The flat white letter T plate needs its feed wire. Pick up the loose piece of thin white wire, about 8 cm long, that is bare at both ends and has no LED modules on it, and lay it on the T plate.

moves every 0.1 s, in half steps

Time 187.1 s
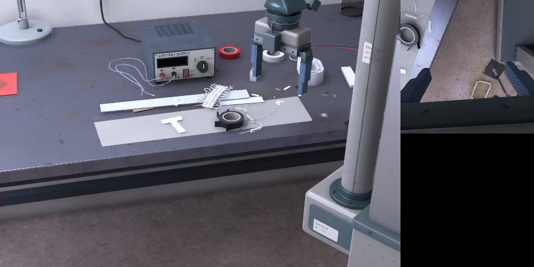C531 R542658564500600501572501430110e590544512

R501500499500500500491
R503508511
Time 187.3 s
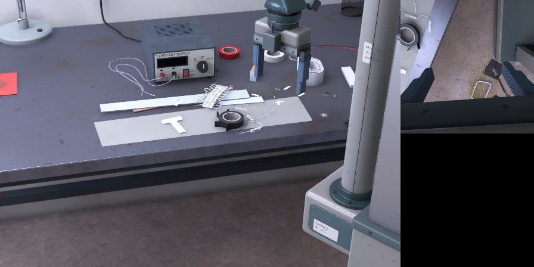C531 R542658565500600501572501430101e590544512

R502518531500500500483
R501530557
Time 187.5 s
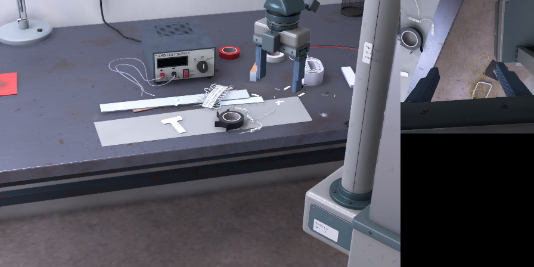C531 R542659567500600501572501430084e589545514

R501542574500500500482
R502554584
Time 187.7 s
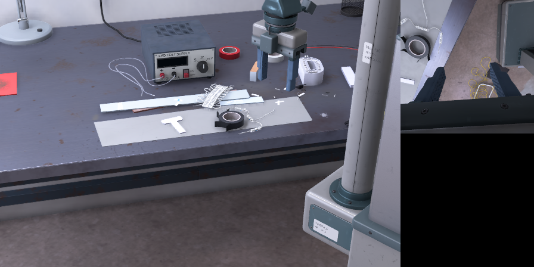C531 R542663575500600501572500430066e587549520

R502562589500498500481
R502568589
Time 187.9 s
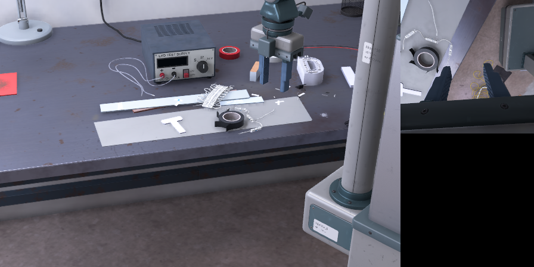C531 R542671587500600500572500431047e584555528

R502574586500500500489
R502576578501500501500
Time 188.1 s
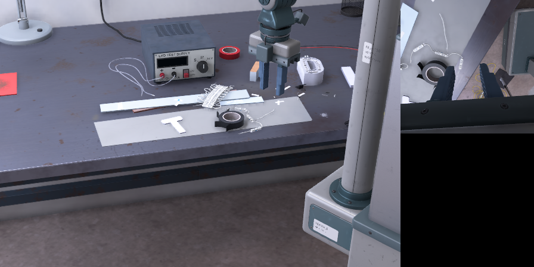C531 R542677594500600500572500431036e582562536

R501574565
R502566551
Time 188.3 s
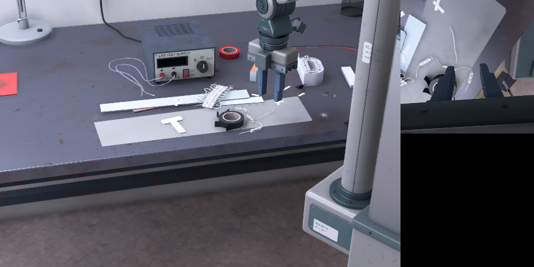C531 R542687602500600500572500431036e580570543

R502556540
R502544528500498500500
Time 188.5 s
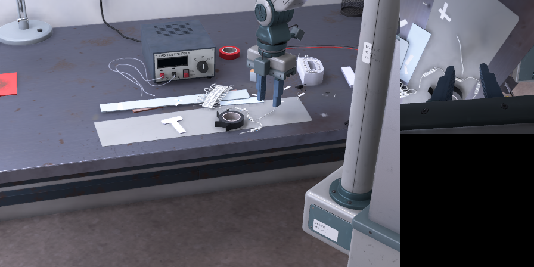C531 R542691606500600500573500431036e579575547

R502532520
R501520510
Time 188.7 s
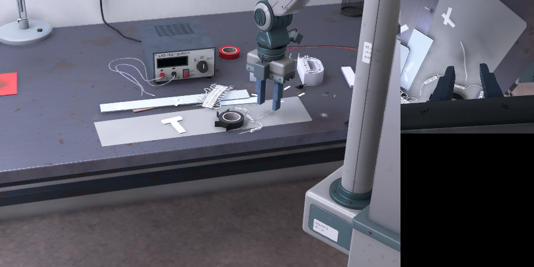C531 R542695609500600500573500432036e579579550

R500508503
hold
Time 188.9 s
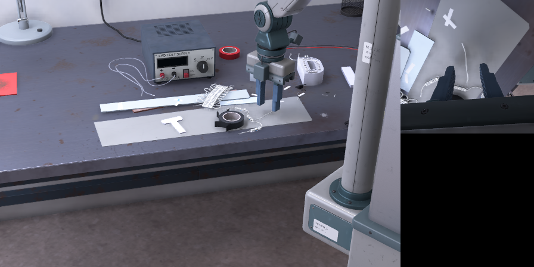C531 R542696609500600500573500432036e579580550

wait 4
R503500497
hold
hold
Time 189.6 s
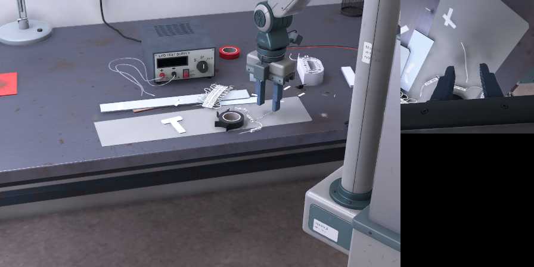C531 R542696609500600500573500432036e579580550

R501500499500500500478
R500504497
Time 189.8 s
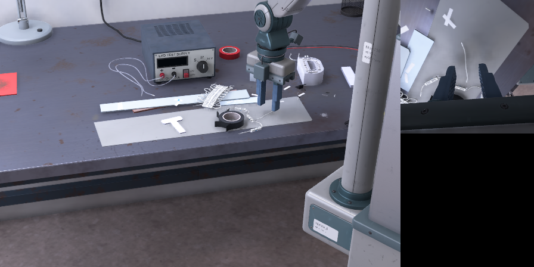C531 R542696609500600500573500432018e579580550

R499508496
R499512496500502500500
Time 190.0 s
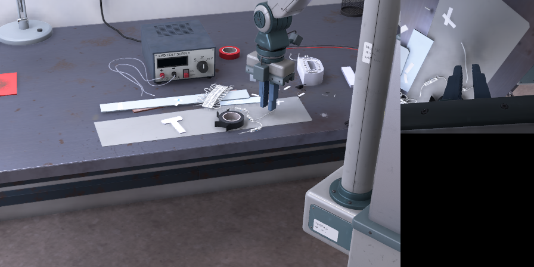C531 R542696608500600500573500432014e578580550

R499512499
R499512499
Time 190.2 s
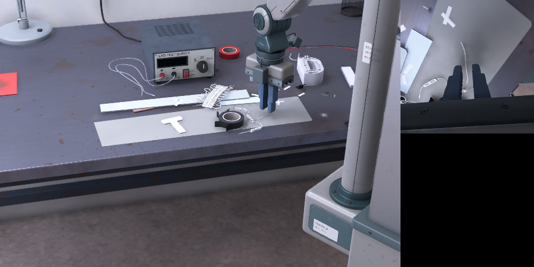C531 R542697608500600500573500431014e578581550

R500510497
R500510497
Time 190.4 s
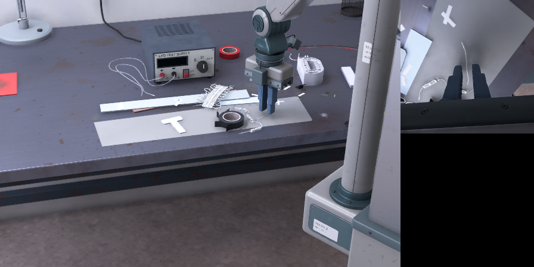C531 R541699608500600500572500431014e577582551

R500508497
R501508499
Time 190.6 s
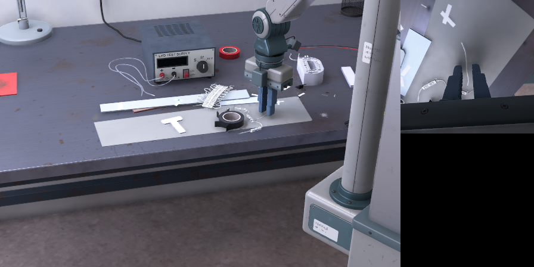C531 R541700608500600500572500431014e577582551

R501506499
R501506499
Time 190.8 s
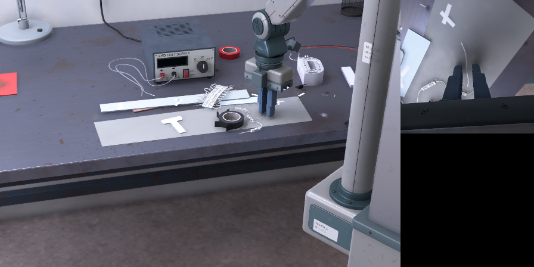C531 R541700608500600500572500431014e577583551

R501506499
R501506499
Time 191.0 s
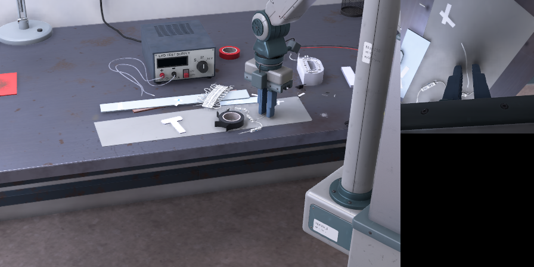C531 R541701608500600500572500431014e577583551

R501506499
R501506499
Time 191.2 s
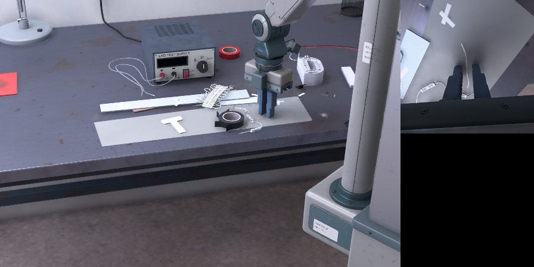C531 R541701608500600500572500431014e577583551

R501500499
hold
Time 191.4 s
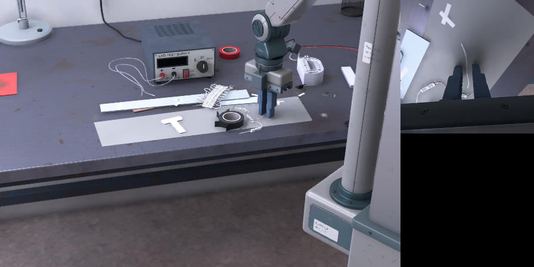C531 R541701608500600500572500431014e577583551

hold
hold
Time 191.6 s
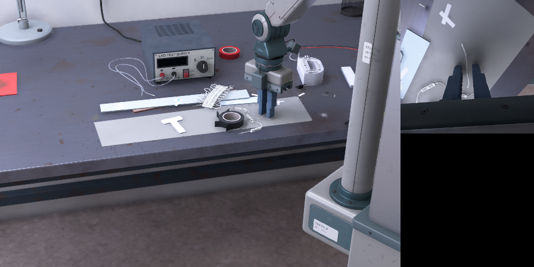C531 R541701608500600500572500431014e577583551

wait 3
R501500499501500501486
hold
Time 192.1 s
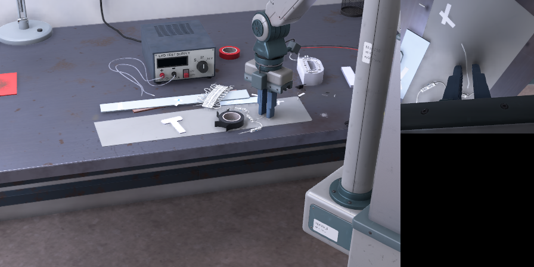C531 R541701608500600500573500431012e577583551

hold
hold
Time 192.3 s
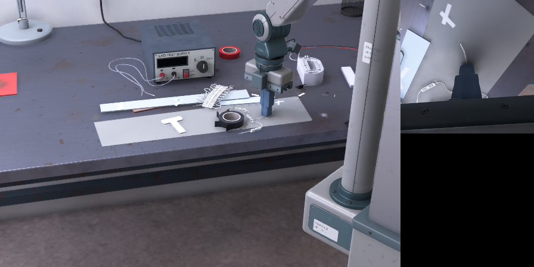C531 R541701608500600500572500431000e577583551

hold
R503490497
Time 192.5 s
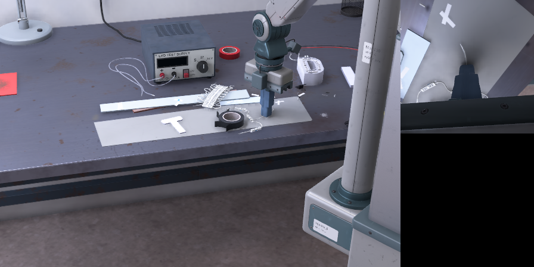C531 R541701608500600500572500431000e577583551

R500478497500498500500
R490466496500488500500
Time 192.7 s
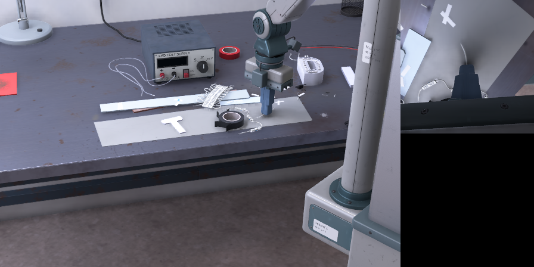C531 R541699608500600500573500431000e577581551

R482462492500476500500
R486474494500480500500
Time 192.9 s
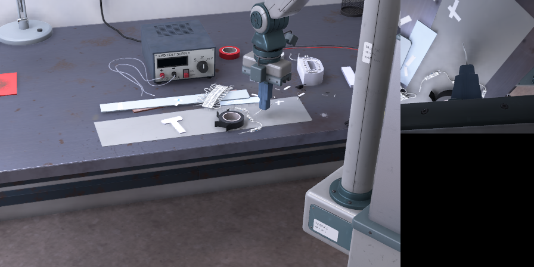C531 R540696608500600500576500435000e578579549

R494490497
hold
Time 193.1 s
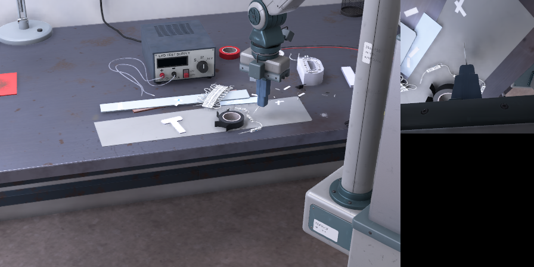C531 R538694607500600500580500440000e578579549

hold
hold
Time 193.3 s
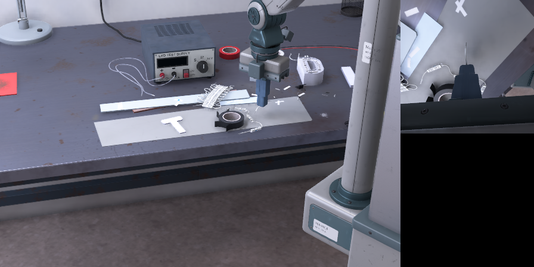C531 R538694607500600500580500440000e578579549

hold
hold
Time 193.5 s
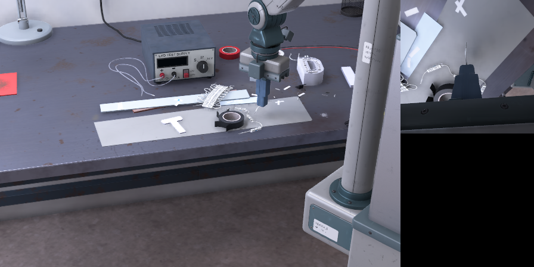C531 R538694607500600500580500440000e578579549

hold
hold
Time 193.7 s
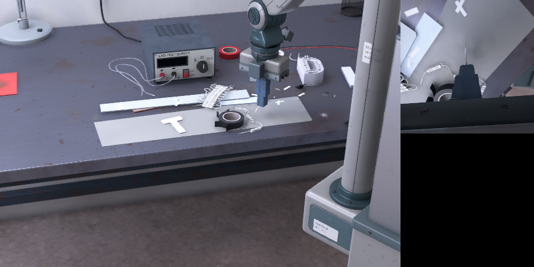C531 R538694607500600500580500440000e578579549

hold
hold
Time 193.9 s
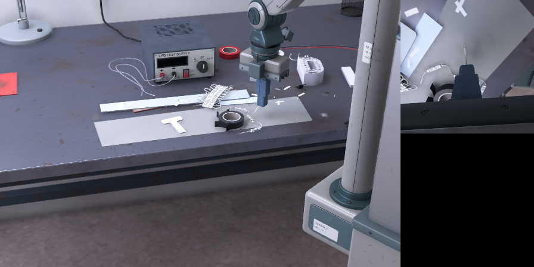C531 R538694607500600500580500440000e578579549

hold
hold
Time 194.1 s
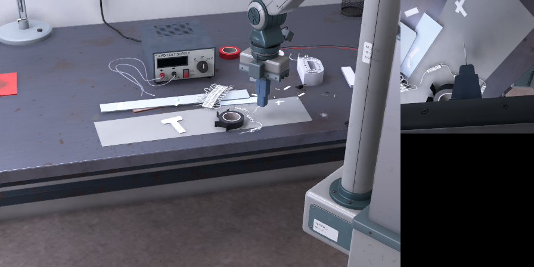C531 R538694607500600500580500440000e578579549

hold
R485492493500486500500
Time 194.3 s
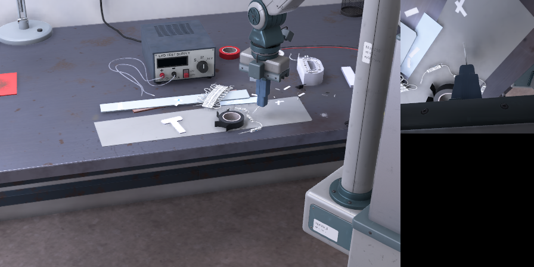C531 R538694607500600500580500440000e578579549

R466484488500472500500
R448480486500466500500
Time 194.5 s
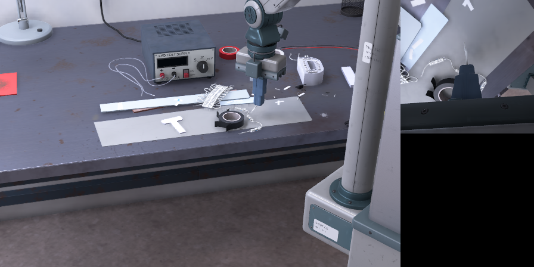C531 R536693607500600500584500446000e577579548

R438484484500464500500
R430488481500464500500
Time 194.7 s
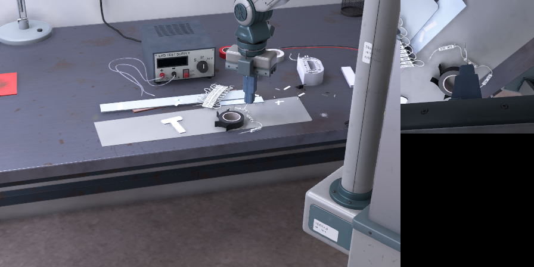C531 R530690606500600500590500457000e575580548

R427490478500464500500
R427494478500464500500
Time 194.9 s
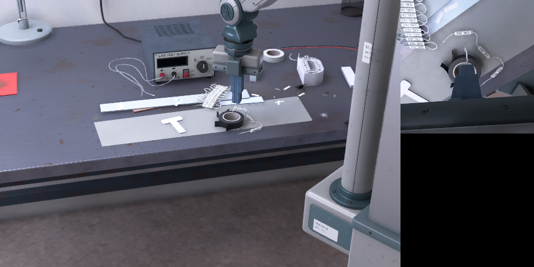C531 R521689603500600500596500472000e571582547

R426498480500464503500
R426502480500464503500
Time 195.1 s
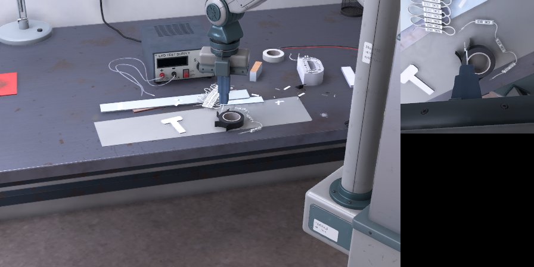C531 R515689602501600500598500482000e568585547

R426506480500464500500
R426512480500464500500
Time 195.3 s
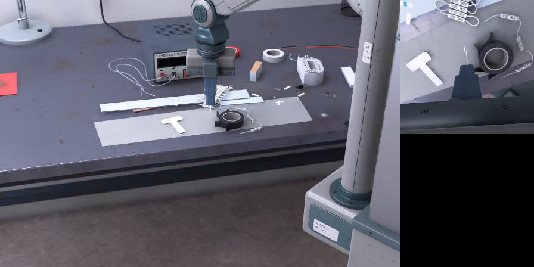C531 R505689599500600500600500498000e564589546

R427518478500464500500
R438522482501464501500
